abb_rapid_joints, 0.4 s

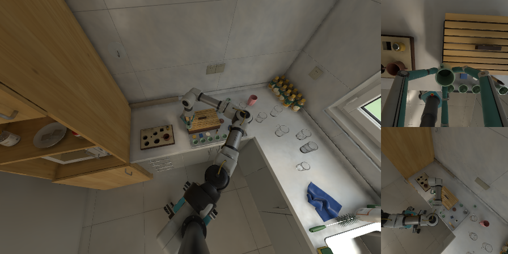R joints 86 80 -84 94 -91 91 -16, 466 -465 157, -1 0 -100, -87 -49 0, 44, tips 0 -26 199, 25 14 199, -25 15 199. Torso joints 364. Base. Head -46 59. Camera 49 -61 1074, 36 -37 -86, -72 -70 0
MoveAbsJ [86.4,80.0,-83.9,93.7,-91.0,91.1,-15.7], vmax, fine, tool0;
g_MoveTo 43.8;
Set_thumb [0.0,-26.5,198.9];
Set_index [25.1,14.5,199.1];
Set_middle [-25.0,15.5,199.2];
Set_torso [364.3];
Set_base [0.0,0.0,0.0];
Set_head [-45.8,58.8];

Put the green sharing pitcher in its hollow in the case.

MoveAbsJ [86.6,69.4,-83.9,93.7,-92.1,91.2,-26.6], vmax, fine, tool0;
g_MoveTo 29.1;
Set_thumb [0.0,-9.8,194.5];
Set_index [3.5,2.2,192.1];
Set_middle [-2.7,2.1,192.0];
Set_base [0.1,0.0,0.0];
